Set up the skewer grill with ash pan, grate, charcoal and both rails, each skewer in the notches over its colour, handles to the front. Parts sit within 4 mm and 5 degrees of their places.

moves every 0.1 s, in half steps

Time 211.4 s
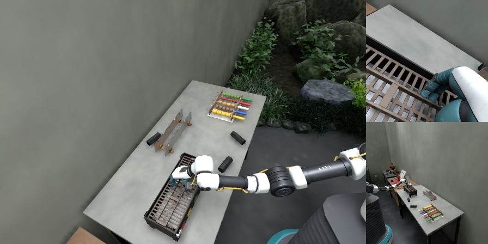C544 R479725375493599487412500547042t514518624i524575625m506576625r490540559l481536558e583690358

R504518502498500501500
R504520499
R504516499
R504512499
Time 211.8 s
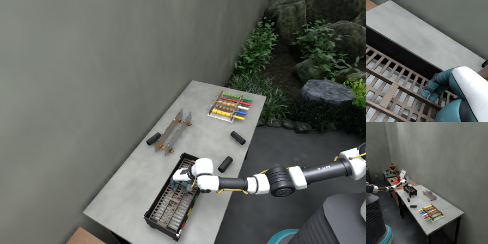C544 R479730375493599487412500547042t514518624i524575625m506576625r490540559l481536558e584692359

R503504497
R503502497
hold
R504494499
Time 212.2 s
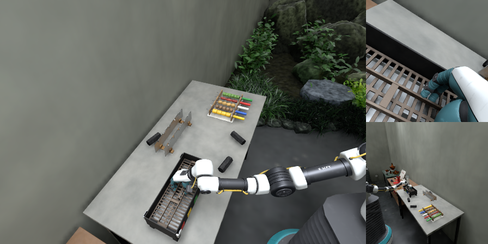C544 R479731375493599487412500547042t514518624i524575625m506576625r490540559l481536558e584692359

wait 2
R504492499
R504488499
R506490498
R506490498498500501500
R506494498
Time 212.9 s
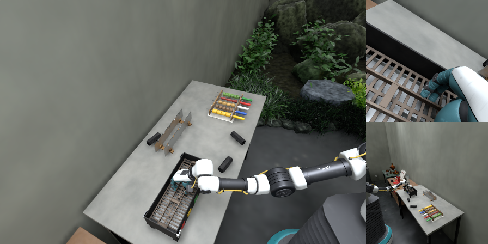C544 R479731375493599486412500547042t514518624i524575625m506576625r490540559l481536558e584692359

R506496498
hold
R504496499
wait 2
R503500497t501514498i499492499m500494499l500499501
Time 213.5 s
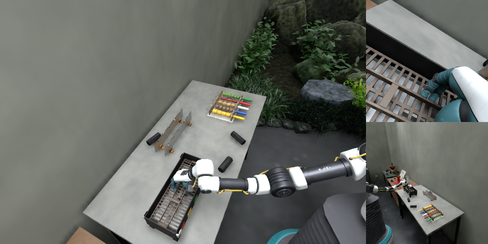C544 R479731375492599486412500547042t514518624i524575625m506576625r490540559l481536558e584693359

Rt499500500i500499500m500499500l500500501
Rt500498500i500502500m500502500l500501500
Rt500496500i500504500m500504500l500501500
Rt501490500i500510500m500511500r500500502
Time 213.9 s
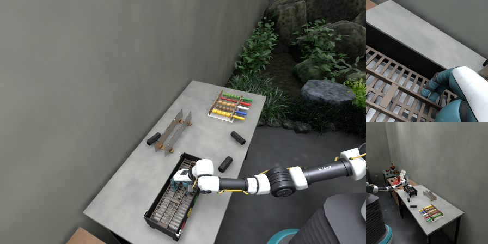C544 R479732375492599486412500547049t514514624i524579626m507578625r490540559l479536558e584692359

Rt501489500i500511500m500514500l500501501
Rt501493500i500507500m500514500r500501504l500502501
Rt500498500m499510500r500500504
Rt500501500r500500504
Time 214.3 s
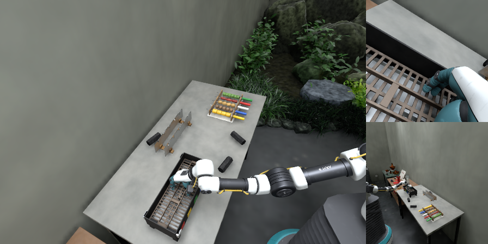C544 R479732375492599486412500547069t515505625i524587626m506592625r490540563l479538559e584693359

Rl500501501
Rr500500502
R504498499m500500501
R504484499
R504462499m500498501
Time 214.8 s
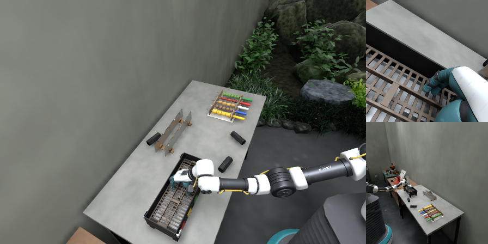C544 R479731375492599486412500547069t515506625i524587626m506593625r490540566l479539560e584693359

R511432504501502502500m500496500
R525410511505504506500m500495500
R545418522509506508500
R566442536512506508500
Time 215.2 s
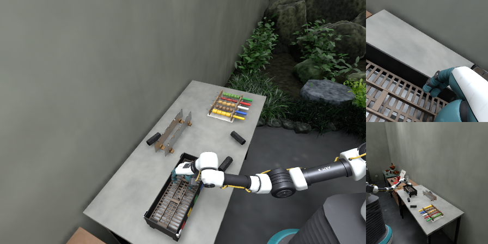C544 R483717378489599489413495549066t515506625i524587626m506588626r490540566l479539560e586696359

R583466545512506508500
R595486551513508510500
R602498556515510511500
R606508557517510511500
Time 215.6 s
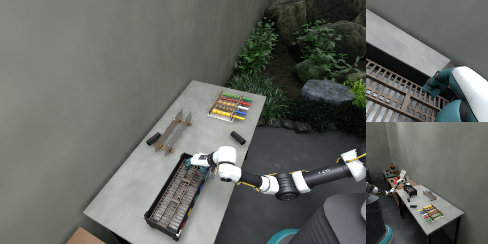C544 R500714388481598499417485553066t515506625i524587626m506588626r490540566l479539560e597713364

R603508557519510513500
R604510556519510513500
R602510556517510514500
R603512557517510514500
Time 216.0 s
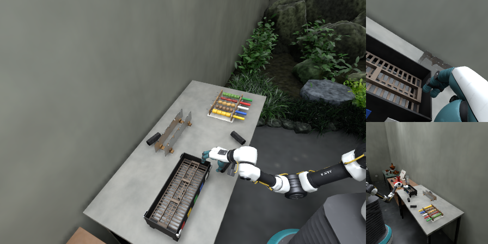C544 R520716400472595512423470556066t515506625i524587626m506588626r490540566l479539560e614727372

R603516557519510513500
R600524557517510511500
R592536551515510511500
R577554542513508510500
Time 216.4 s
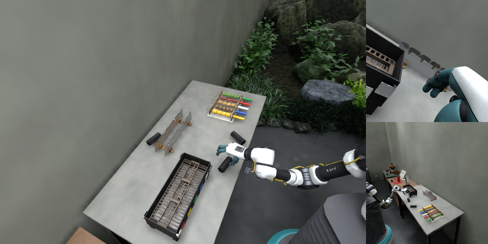C544 R539721412465590525430457557066t515506625i524587626m506588626r490540566l479539560e638734387

R560566531512506508500
R538568518508504506500
R518556506505504503500
R506532500
